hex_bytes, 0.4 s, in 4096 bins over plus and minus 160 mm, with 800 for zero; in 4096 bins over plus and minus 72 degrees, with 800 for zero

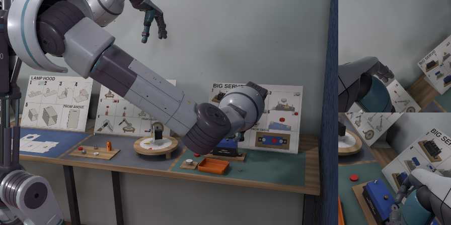R 254 621 1510, -1 100 -2, -21 2 98, 10, tips 25 37 133, 26 78 136, 9 55 83. L -73 191 1643, 0 100 0, -52 0 -85, 119, tips 21 14 152, 30 -130 154, 6 -130 154. Base. Camera 704, -1 31 95, 100 5 0

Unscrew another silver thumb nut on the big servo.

7F47D17FF8047FFC21EBB8008008008008008008007F8846800800800800800800000800800800800800800800800800800800800
